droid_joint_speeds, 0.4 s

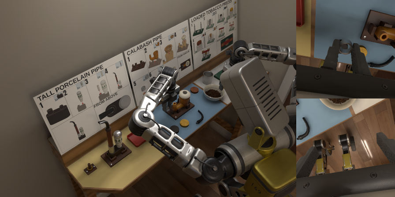R joints 129 44 -108 102 -61 94 -125, 410 -191 181, 0 0 -100, 0 -100 0, 110. L joints 113 32 -103 90 110 -91 70, 470 140 120, -1 0 -100, 24 -97 0, 23. Torso joints 266. Base. Camera -312 658 1109, 63 -33 -70, -47 -88 0

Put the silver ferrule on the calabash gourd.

[0.01, -0.01, 0.00, -0.01, 0.01, 0.01, 0.00, 0.00, -0.03, -0.62, 0.02, -0.73, 0.10, -0.06, -0.10, 0.93, -0.005, 0.000, 0.000, 0.000]
